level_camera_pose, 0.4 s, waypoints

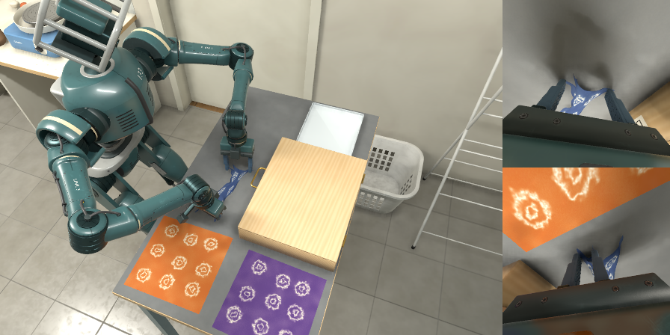R -173 1077 637, 11 98 16, -83 0 55, 21. L -96 1077 828, -2 98 -17, 99 -1 -17, 73. Base. Camera 1091, -4 79 61, 100 5 0
R457769409511598516417500555021 L476769457498598483599499483073 B500500500

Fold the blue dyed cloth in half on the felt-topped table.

R457774409511598517417499555020 L476775457497599484598500482074
